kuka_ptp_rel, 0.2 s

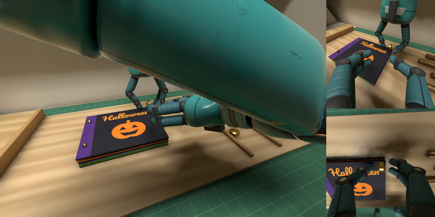R joints 99 37 -97 69 -78 70 -41, 555 -101 52, -2 0 -100, 3 -100 0, 37, tips 0 -28 145, 12 27 147, -12 27 147. L joints 97 -11 -99 72 -145 115 41, 446 -114 94, 83 42 -37, 45 -89 -1, 38, tips 0 28 146, 12 -27 147, -12 -27 147. Torso joints 470. Base. Head -19 30. Camera 193 -29 245, 82 -28 -50, -32 -95 0

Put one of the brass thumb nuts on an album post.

R: GRIP(29.2)
R: SET_thumb({thumb_x 0.0, thumb_y 4.9, thumb_z 0.1})
R: SET_index({index_x 0.0, index_y -5.8, index_z 0.3})
R: SET_middle({middle_x 0.0, middle_y -5.1, middle_z -0.2})
L: GRIP(38.1)
